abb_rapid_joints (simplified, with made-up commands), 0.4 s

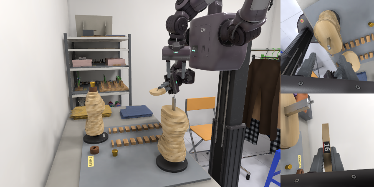R joints -9 41 -72 135 47 -15 -79, 349 9 374, 85 49 -19, 26 -8 96, 14. L joints -25 137 35 131 -48 40 -132, 349 162 468, -13 -20 -97, 84 -55 0, 49. Torso joints 931. Base. Camera 736 898 580, -28 -93 -23, -96 29 0
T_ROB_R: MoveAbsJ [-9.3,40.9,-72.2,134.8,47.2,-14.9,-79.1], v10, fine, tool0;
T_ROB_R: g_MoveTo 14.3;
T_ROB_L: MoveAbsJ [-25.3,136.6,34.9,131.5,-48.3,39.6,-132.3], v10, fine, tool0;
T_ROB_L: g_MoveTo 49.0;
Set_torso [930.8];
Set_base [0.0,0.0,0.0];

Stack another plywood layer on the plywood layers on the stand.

T_ROB_R: MoveAbsJ [-11.7,23.2,-80.3,123.9,53.6,-1.1,-99.1], v300, fine, tool0;
T_ROB_R: g_MoveTo 0.0;
